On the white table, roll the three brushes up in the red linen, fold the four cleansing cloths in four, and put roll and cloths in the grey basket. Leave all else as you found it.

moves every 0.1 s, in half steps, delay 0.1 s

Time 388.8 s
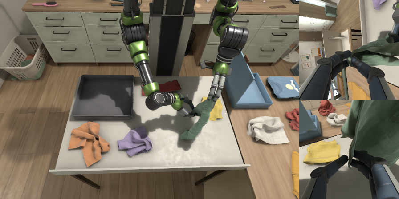C556 R566688353582550473469500405001t500490645i512510647m488507647e488622424 L571637342473553420517585550000t500506646i512497648m488496647e601620458

Rt500506500i500494500
Rt500507499i500494499m500494499
Rt500503498i500496499m500496498
Rt500510496i500493497m500490496
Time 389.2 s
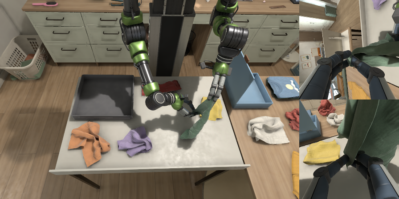C556 R566688353582550473469499405000t500492647i512506648m488506649e488622424 L571637342473553420517585550000t500506646i512497648m488496647e601620458

Rt500515493i500489495m500485494
Rt500519490i500486493m500483492
hold
hold
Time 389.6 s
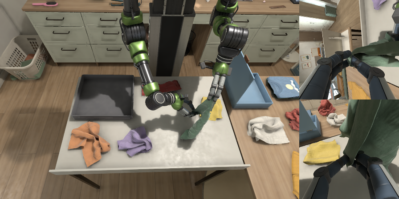C556 R566688353582550473469499405000t500493647i512505647m488506649e488622424 L571637342473553420517585550000t500506646i512497648m488496647e601620458

hold
hold
hold
hold
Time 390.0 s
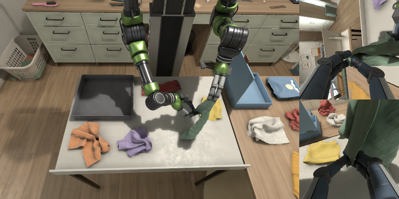C556 R566688353582550473469499405000t500493646i512504647m488506649e488622424 L571637342473553420517585550000t500506646i512497648m488496647e601620458

R490490503498502503500 L502492504
R482482503493502509500 L505484504500502500500
R468470505488504516500 L509474507500504500500
R458462508485506522500 L511470509
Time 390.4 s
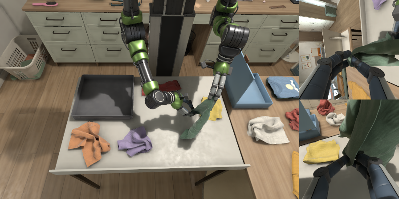C556 R564686353580553471468495405000t500493646i512504647m488506649e487622428 L572635342472553420517585550000t500506646i512497648m488496647e600620458

R451456507483508525500 L513468510500506500500
R449452506482508526500 L513470510
R448450505482508526500 L513472510500506500500
R449450503482506526500 L513474510
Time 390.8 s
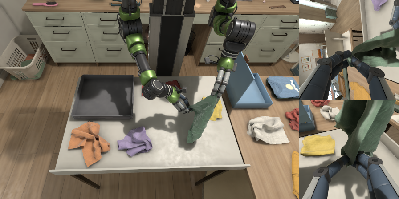C556 R557680353571559463466483407000t500493646i512504647m488506649e484622435 L574631343470553421518585550000t500506646i512497648m488496647e599620457

R449452503482506526500 L511476509500506500500
R451452504482508526500 L511480509
R451450504482508526500 L511484509498506499500
R452450503480508528500 L510490510
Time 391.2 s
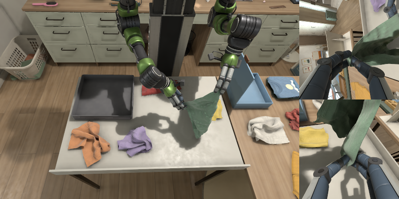C556 R548672354561565454466469411000t500493646i512504647m488506649e481622444 L575627344468553422520585549000t500506646i512497647m488496647e598620457

R452450503480508528500 L508494512500506500500
R452452503479508529500 L507496513500506500500
R452452503479508529500 L506498512500506500500
R452452503478508531500 L503502512500506500500
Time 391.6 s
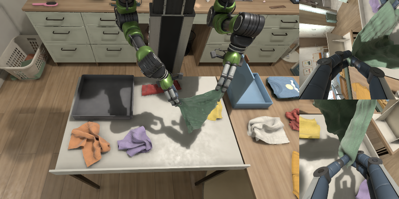C556 R540664353548568445469454417000t500493646i512504647m488506649e479620450 L577626346466553422522585548000t500506646i512497647m488496647e597620458

R453454501479508532500 L502510514500506500500
R453454501479508532500 L502516514500506500500
R454456500478510534500 L499522514500506500500
R454456500477510533500 L499528514500506500500
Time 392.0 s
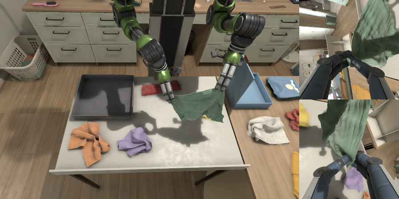C556 R531656353531568434476438425000t500493646i512504647m488506649e475619455 L577629348463553424523585548000t500506646i512497647m488496647e597619461

R459460500477510533500 L495534516500506500500
R462462500477508533500 L493536515500506500500
R464464500477508533500 L489540517500506500500
R466464498477508533500 L488542516500506500500
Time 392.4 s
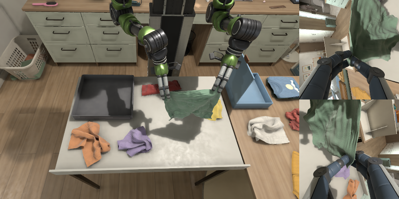C556 R524650353515563424485425435000t500493646i512504647m488506649e471618457 L576634351460553425525585547000t500506646i512497647m488496647e597618466

R471466498478510531500 L486542514500506500500
R474470497480508528500 L484540513
R481478498484508523500 L487532510498504499500
R486484499489506517500 L488526508
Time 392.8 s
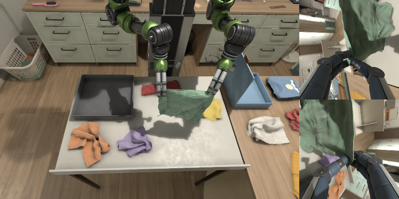C556 R520645352503556417494418444000t500493646i512504647m488506649e468617456 L573640352458553426526585546000t500506646i512497647m488496647e598616469

R493490499
R496494502496502505500
hold
L502500501
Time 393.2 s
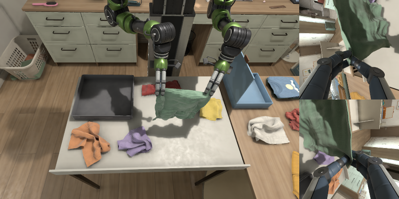C556 R519643352498553415498415447000t500493646i512504647m488506649e466618455 L572643353457553426527585545000t500506646i512497647m488496647e599616470

hold
hold
hold
hold
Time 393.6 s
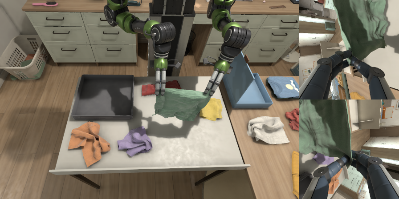C556 R519643352498553415498415447000t500493646i512504647m488506649e466617455 L572643353457553426527585545000t500506646i512497647m488496647e599616470

hold
hold
hold
hold
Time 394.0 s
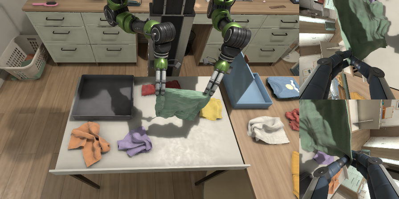C556 R519643352498553415498415447000t500493646i512504647m488506649e466617455 L572643353457553426527585545000t500506646i512497647m488496647e599616470

hold
hold
hold
hold
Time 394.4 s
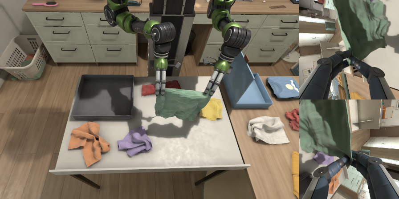C556 R519643352498553415498415447000t500493646i512504647m488506649e466617455 L572643353457553427527585545000t500506646i512497647m488496647e599616470

hold
hold
hold
hold
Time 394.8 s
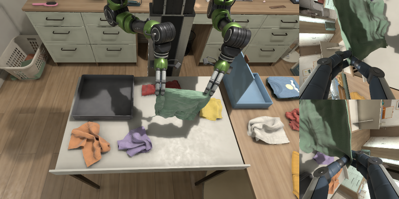C556 R519643352498553415498415447000t500493646i512504647m488506649e466617455 L572643353457553427527585545000t500506646i512497647m488496647e599616470

hold
hold
L502498501500500500500
hold
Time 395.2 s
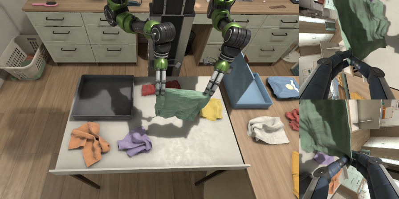C556 R519643352498553415498415447000t500493646i512504647m488506649e466617455 L572643353457553427527585545000t500506646i512497647m488496647e599616470

hold
R500504510500498500500 L500500510
R501508521499498502500 L501504521499500502500
R501514537497498500500 L500512536498500503500
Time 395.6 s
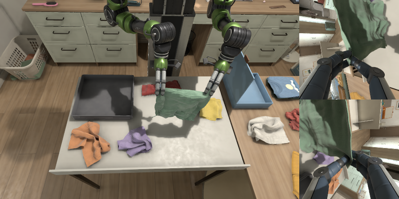C556 R519644353498552415498415448000t500493646i512504647m488506649e465617455 L572643354457553427527585545000t500506646i512497647m488496647e599615472

R500518548494500501500 L498518547
R500524554 L499524553496500502500
R499530556 L499528553
R499534550 L499532550
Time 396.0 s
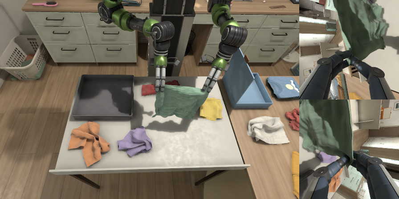C556 R519647361498550414499414450000t500493646i512504647m488506649e457614457 L572647362456551426526586544000t500506646i512497647m488496647e600610481

R499538543500498500500 L499536543
R499542524 L500542526
R501548506 L501548506
R501546483 L501546483
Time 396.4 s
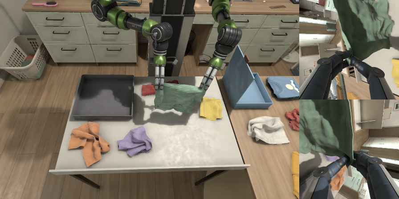C556 R519654366498550413499413450000t500493646i512504647m488506649e451612457 L572653367456550425525586543000t500506646i512497647m488496647e602607486

R501542467 L502542466
R502534456 L503534454
R503528448503500500500 L503528448503500500500
R502522446 L502522446504500498500
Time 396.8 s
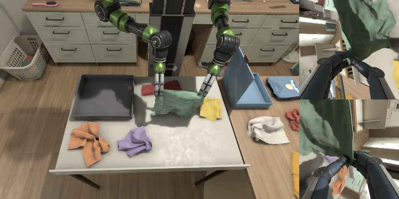C556 R519660360498550414499414450000t500493646i512504647m488506649e457614458 L572660361456550426525586543000t500506646i512497647m488496647e600611480

R502518443506500499500 L502518443
R502514443506500499500 L502514443505500497500
R502512443506500499500 L502514443505500497500
R502514443507500501500 L502512443505500497500
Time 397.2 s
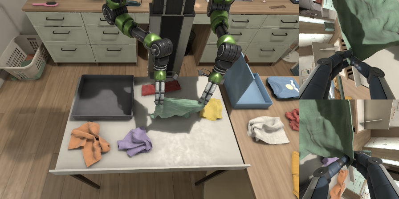C556 R519663352498553415499415447000t500493646i512504647m488506649e464617456 L572662353457552427526585545000t500506646i512497647m488496647e599615473

R502514443507500501500 L502514443505500497500
R502514443507500501500 L504514444505500497500
R502516446506500499500 L502518446505500497500
R502520446506500499500 L502520446505500497500
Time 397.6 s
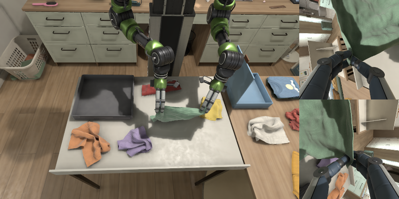C556 R520665341498556417499417444000t500493646i512504647m488506649e474620449 L573665342458556429528583548000t500506646i512497647m488496647e598619460

R503524448507500501500 L501524447507500495500
R501526450508500499500 L501526450508500496500
R500528452508500499500 L502528453508500496500
R502532453508500499500 L502532456508500496500
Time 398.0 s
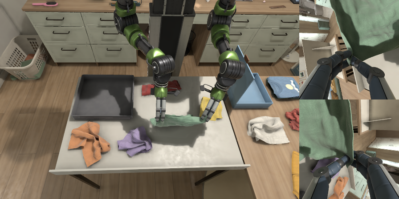C556 R520669333498559419499419441000t500493646i512504647m488506649e478621444 L573669334459559431530581551000t500506646i512497647m488496647e597621452

R502534456508500499500 L502534456507500495500
R501536457510500500500 L501536457507500495500
R501538460510500500500 L501538457508500493500
R501536463 L501536463508500493500
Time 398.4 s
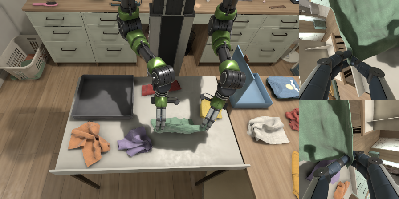C556 R521675326499563423499423437000t500493646i512504647m488506649e483622437 L573675327460563433532578554000t500506646i512497647m488496647e596622442

R501534467507500501500 L501534467507500495500
R500528474506500499500 L501526476505500497500
R501520483506500499500 L501520483504500498500
R500512490
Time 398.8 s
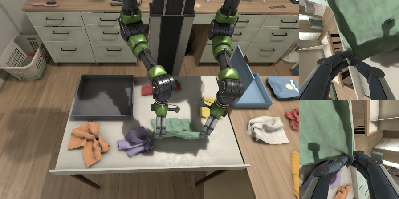C556 R521681320498567425499425433000t500493646i512504647m488506649e487623429 L573681321462566436534575557000t500506646i512497647m488496647e596623433

R500504497 L500504497
hold
hold
hold
R498502509 L498504509501498498500
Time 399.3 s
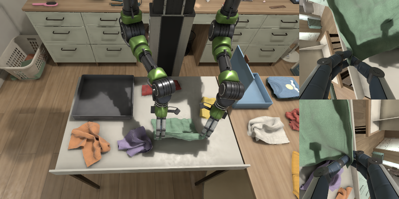C556 R521682319499567426499426433000t500493646i512504647m488506649e487622428 L573682321462567436534574558000t500506646i512497647m488496647e596622432

R496508518503500500500 L496510518502498497500
R494514531506500499500 L495516529505498497500
R492518539507502501500 L493520538505500497500
R491520544507502501500 L491522544507500495500
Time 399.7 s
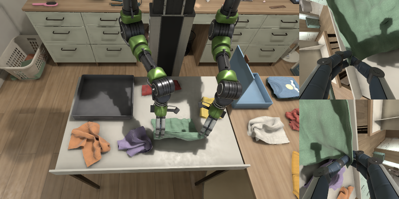C556 R520684323498569428498428431000t500493646i512504647m488506649e486623430 L573684324463569437534573560000t500506646i512497647m488496647e596623434

R491522547506500499500 L491524547507500495500
R490522548506500499500 L491524547507500495500
R490522548506500499500 L491522547505500497500
R491522547507500501500 L493522548505500497500
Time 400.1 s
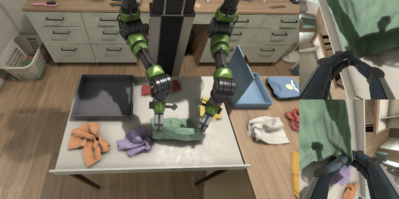C556 R519688330498571430498430429000t500493646i512504647m488506649e484622435 L571688331465572440536570562000t500506646i512497648m488496647e596622438

R493522548507500501500 L493520548505500497500
R494522546507500501500 L493522548505500497500
R494524546508500499500 L494524546505500497500
R494526543 L495528545505500497500
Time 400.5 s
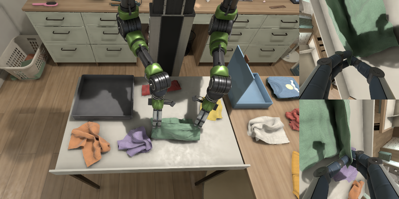C556 R518691337498574432498432426000t500493646i512504647m488506649e482622438 L570691338466574442537567564000t500506646i512497648m488496647e597622442

R495530542508500499500 L495530545508500496500
R495534539508500499500 L495532542508500496500
R496534537510500500500 L495532539509500495500
R495536535511500499500 L496536537509500495500
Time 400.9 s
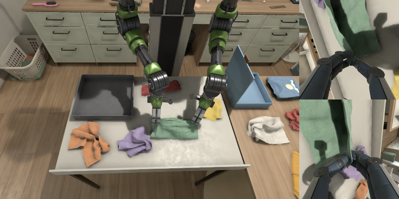C556 R517696343498577436498436423000t500493646i512504647m488506649e481622441 L569696345468577445539564567000t500506646i512497648m488496647e598622446

R497538533513500500500 L497538536511500493500
R496536528513500500500 L498538532511500493500
R497534523513500500500 L497534526511500493500
R498528519511500499500 L497528520511500493500
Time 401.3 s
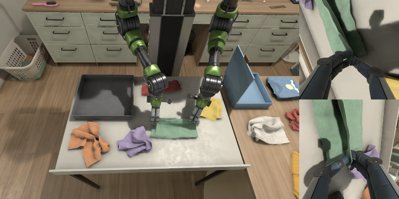C556 R516703348498581441498441419000t500493646i512504647m488506649e481622441 L569703350471581449541559570000t500506646i512497648m488496647e599622446

R498522512508500499500 L499520514
R499512507506500499500 L500512510505500497500
hold
hold
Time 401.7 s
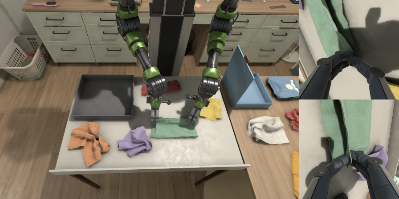C556 R516706350498584445498445416000t500493646i512504647m488506649e481622440 L568706352473584453542554573000t500506646i512497648m488496647e598622445

hold
R498498506t500517491i500488494 L499500504
R498498509t500509495i500495497m500491495 L502498507t500492495i500506496m500505496
R497498513t500494498i500509499m500506497 L501498511t500507499i500490499m500491499
R499498517t500484500i500515500m500514498 L504496514t500513500i500483500m500486500
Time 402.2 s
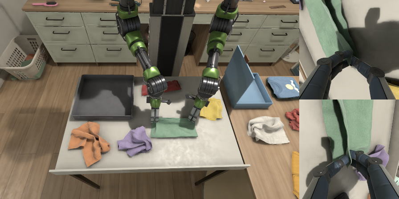C556 R516706351498584445498445416000t500493646i512504647m488506648e481622440 L568706353473584453542554573000t500506645i512496647m488495647e599622445

R499496517t500480500i500519500m500518499 L505496517t500520501i500482500m500481500
R501494518t500485501 L506492515i500485500
R500492516t500494500 L504492514t500509500i500492499
R500492516i500503500m500503500 L504490511t500503500i500497500m500497500
